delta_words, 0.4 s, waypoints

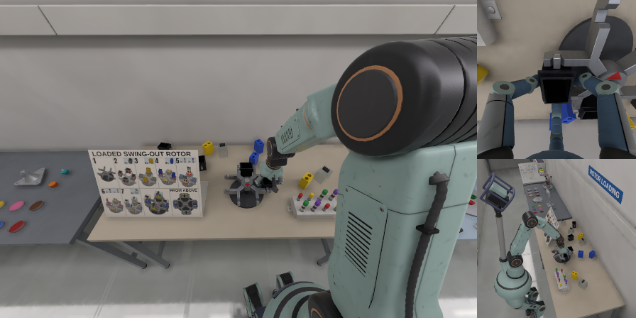R 127 587 426, -3 98 21, -87 -13 47, 48, tips 0 -32 146, 28 16 146, -27 16 146. Base. Camera 683, 0 73 69, 100 0 0

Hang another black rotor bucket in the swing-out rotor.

R down 4 tipaway 0 close 14t500503499i497497499m503499499
